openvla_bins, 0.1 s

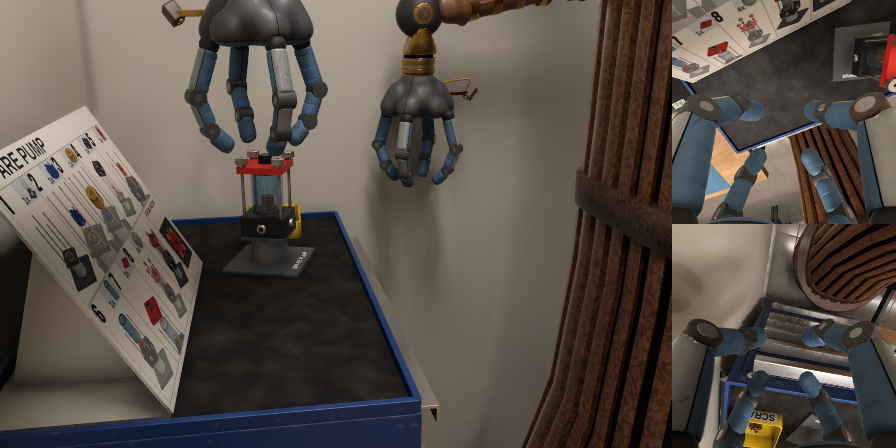R 149 -95 1189, 2 95 31, -43 28 -86, 62, tips 0 -40 179, 41 0 179, -1 41 178, -40 0 179. L -92 -110 783, 1 95 31, -47 -27 84, 70, tips 0 45 179, 44 0 178, 0 -44 179, -44 0 179. Base. Camera 382, -2 -95 -31

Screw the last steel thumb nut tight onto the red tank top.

128 128 128 128 128 128 81 128 128 128 128 128 128 128 128 128 128 128 128 131 131 115 128 128 128 91 128 128 128 128 128 128 128 128 128 128 128 128 128 128 128
